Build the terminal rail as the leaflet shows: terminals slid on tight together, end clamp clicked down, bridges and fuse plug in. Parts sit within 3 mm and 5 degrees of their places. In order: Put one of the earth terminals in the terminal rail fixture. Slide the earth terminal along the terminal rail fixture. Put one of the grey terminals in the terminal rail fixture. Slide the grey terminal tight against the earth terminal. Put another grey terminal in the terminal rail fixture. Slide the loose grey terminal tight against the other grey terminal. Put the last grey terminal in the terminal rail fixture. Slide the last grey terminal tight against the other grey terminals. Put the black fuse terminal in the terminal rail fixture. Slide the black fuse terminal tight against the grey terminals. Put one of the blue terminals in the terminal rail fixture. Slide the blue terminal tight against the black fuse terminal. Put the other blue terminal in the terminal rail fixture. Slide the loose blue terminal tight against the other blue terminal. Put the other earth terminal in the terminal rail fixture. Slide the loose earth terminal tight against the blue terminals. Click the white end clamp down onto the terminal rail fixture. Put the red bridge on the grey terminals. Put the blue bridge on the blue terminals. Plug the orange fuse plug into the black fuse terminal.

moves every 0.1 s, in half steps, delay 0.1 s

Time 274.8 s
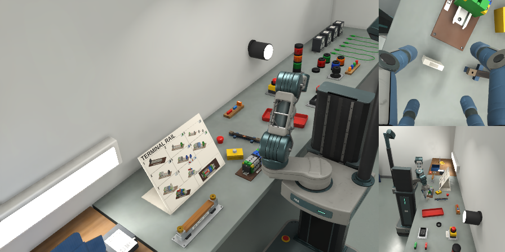C534 R589774632473596494449490585146t500417661i605500652m500581661r395500652e584679577

Rm500519495
Rt500494498i511500491r489500491
Ri505500495r495500495
R501498502500496500500t500506500m500494500
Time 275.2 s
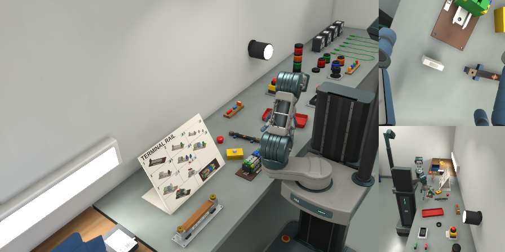C534 R589774632473596494448491585161t500406658i623500639m500593658r377500639e584679577

R510486510495480498500t500512500m500488500
R518474520491462496500t500511500
R519476524490456494500t500511499m500490499
R517482518490460494500t500511500m500489500
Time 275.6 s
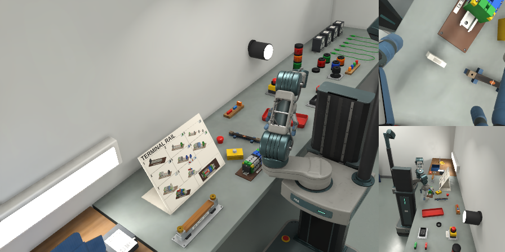C534 R592770635478596484430496572143t500420658i624500638m500581658r376500638e585682583

R510490510493476495500t500511500m500489500
Rt500512500m500488500
Rt500512500m500489500
Rt500512500m500489500
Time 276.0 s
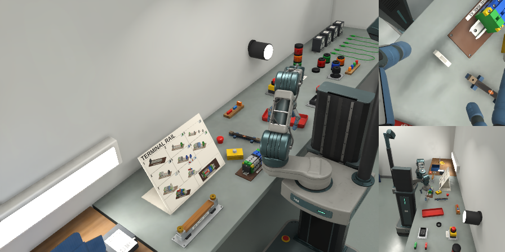C534 R594769637482596479423500564114t500434658i624500638m500568658r376500638e585683586

Rt500512500m500489500
Rt500512500m500489500
Rt500512500m500488500
Rt500506500m500488500
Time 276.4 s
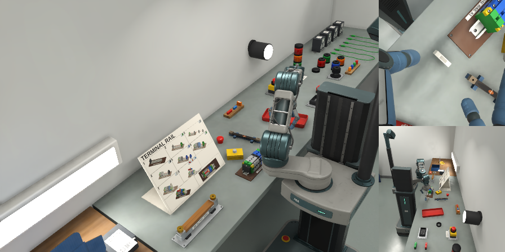C534 R594769637482596479423500564087t500449658i624500638m500555658r376500638e585683586

Rt500505500m500489500
Rt500504500m500495500
Rt500503499m500497499
R499506498t500507499i498500501m500492498r501500502
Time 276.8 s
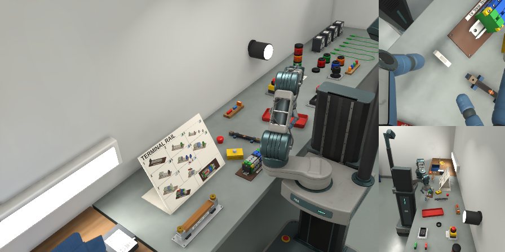C534 R594769637482596479423500564072t500455657i624500638m500546658r376500638e585683586

R494532497t500505500i500500499m500494500r499500500
R490556494i500500499
R485568490t500502500i501500500m500497500r501500500
R486566487t500508498i499500502m500488497r503500503
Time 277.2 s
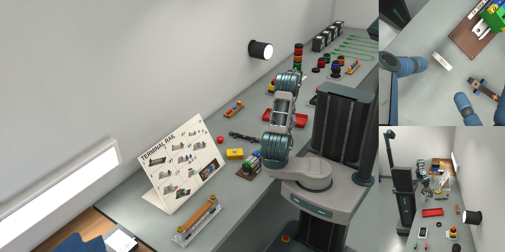C534 R591781635482596478423500564060t500460657i624500638m500539657r376500638e584687587

R488560486t500501500i500500501m500499500r501500500
R492552489m500502501r499500499
R493544490t500496501i501500499
R494536492
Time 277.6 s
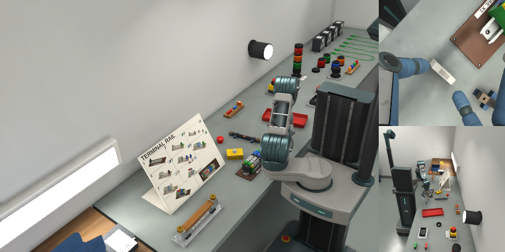C534 R590790633482596479423500564058t500461657i624500639m500538657r376500638e584690588

R495520496
hold
hold
Rt500501500m500498500
Rt500511500m500488500
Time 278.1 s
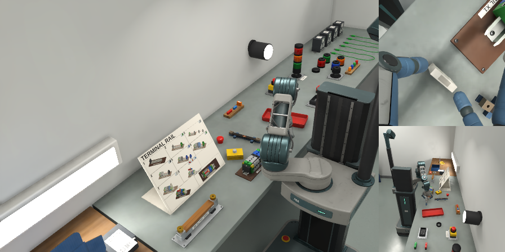C534 R589793632482596479423500564059t500461657i624500638m500538658r376500638e584691589

hold
Rt500501500m500497499
Rt500512495i498500502m500480491r502500502
Rt500526486i496500504m500460476r505500504
